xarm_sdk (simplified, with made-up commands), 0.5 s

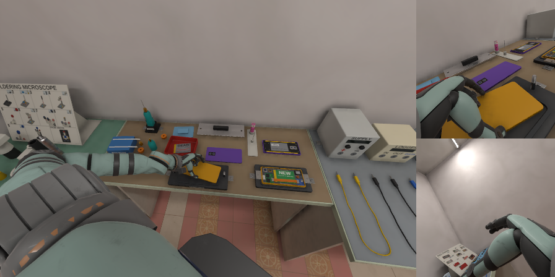R 296 -392 159, 100 5 8, 2 -93 36, 81, tips 13 -10 103, 18 89 104, 3 90 105. L 356 326 28, 16 -51 -84, -96 -30 -1, 45, tips 13 0 101, 12 -78 102, 5 -37 62. Base. Head 37 45. Camera 97 50 659, 50 42 -76, 60 -80 -5
right.set_servo_cartesian([295.6, -392.4, 159.5, 77.1, -68.5, 105.2])
right.set_gripper_position(850)
right.move_thumb(12.6, -10.3, 103.3)
right.move_index(17.8, 89.0, 104.3)
right.move_middle(3.4, 89.6, 105.3)
left.set_servo_cartesian([355.6, 325.7, 28.2, -179.6, -32.5, -73.0])
left.set_gripper_position(471)
left.move_thumb(13.0, -0.4, 101.0)
left.move_index(12.4, -78.5, 101.7)
left.move_middle(5.3, -36.8, 62.2)
base.move(0.0, 0.0, 0.0)
head.move(37.0, 45.5)

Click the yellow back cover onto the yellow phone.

right.set_servo_cartesian([295.3, -392.7, 159.4, 77.1, -68.6, 105.2])
left.set_servo_cartesian([355.6, 326.3, 24.0, -179.6, -32.5, -72.9])
left.set_gripper_position(426)
left.move_thumb(12.7, -4.0, 95.9)
left.move_index(12.9, -73.6, 95.7)
left.move_middle(5.3, -36.9, 62.2)
base.move(-0.1, 0.1, 0.0)
head.move(36.9, 45.5)
